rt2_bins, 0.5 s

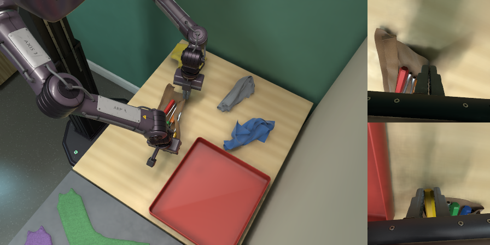R 499 -100 828, 0 21 -98, -97 -22 -5, 17. L 433 136 841, 0 -14 -99, 95 30 -4, 2. Base. Camera 799 -510 1957, -24 42 -88, 85 53 2

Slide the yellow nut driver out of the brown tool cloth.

0 130 119 128 128 128 128 255 128 128 128 128 128 128 255 128 128 128
